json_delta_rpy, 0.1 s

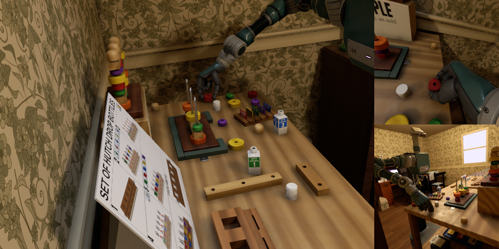R 491 -364 25, 15 38 -91, 94 -34 1, 19, tips 15 22 124, 16 68 125, 7 44 71, -10 40 63, -21 39 56. Base. Camera 712 920 572, -9 -89 -45, -98 15 -10

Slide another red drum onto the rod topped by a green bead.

{"arm": {"position": {"x": 1.4, "y": 8.9, "z": 13.3}, "rotation": {"roll": 0.0, "pitch": -0.1, "yaw": -0.5}, "grip": 0.04, "little": {"little_x": 0.1, "little_y": 1.0, "little_z": -0.8}}}
